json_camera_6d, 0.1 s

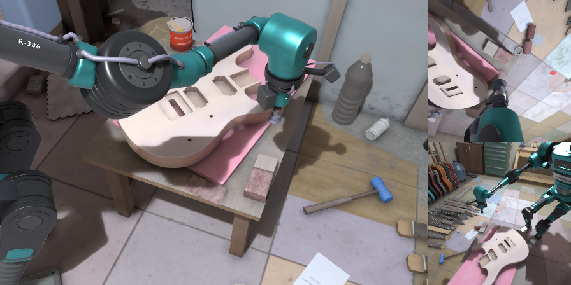R 119 -45 794, -3 64 77, 42 70 -57, 40. Camera 1097, 3 -64 -76
{"arm": {"position": [0.119, -0.045, 0.794], "rotation": [0.906, -0.305, 0.293, 0.422, 0.702, -0.573], "gripper": 0.040}}

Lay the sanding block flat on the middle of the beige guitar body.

{"arm": {"position": [0.118, -0.029, 0.812], "rotation": [0.906, -0.306, 0.293, 0.423, 0.702, -0.574], "gripper": 0.040}}
